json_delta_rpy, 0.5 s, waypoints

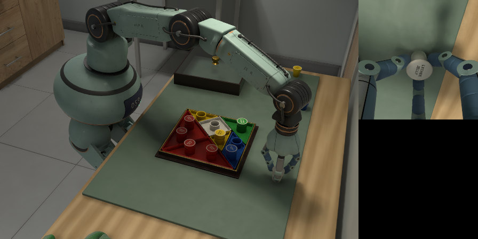R 627 -243 48, 0 0 -100, 91 -41 0, 28, tips 0 -20 147, 20 12 147, -19 11 147. Base. Camera 675 -1141 857, -29 75 -59, 93 37 0

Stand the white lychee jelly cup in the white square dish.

{"arm": {"position": {"x": -58.7, "y": 38.6, "z": 41.7}, "grip": 0.09, "thumb": {"thumb_x": 0.0, "thumb_y": 5.7, "thumb_z": -1.7}, "index": {"index_x": -5.5, "index_y": -3.3, "index_z": -2.1}, "middle": {"middle_x": 6.9, "middle_y": -4.3, "middle_z": -2.6}}}
